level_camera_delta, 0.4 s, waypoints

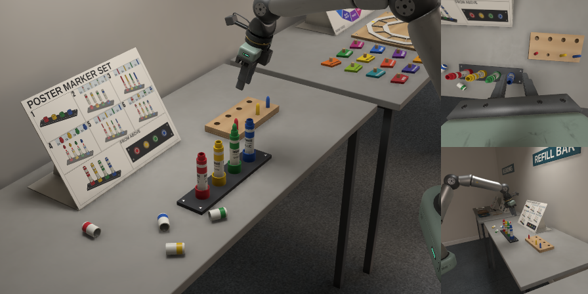R 53 700 1533, -26 96 12, 44 1 90, 34. Base. Camera 1712, -1 51 86, 100 1 0

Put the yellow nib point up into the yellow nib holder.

R535551631501542500500 B500500500
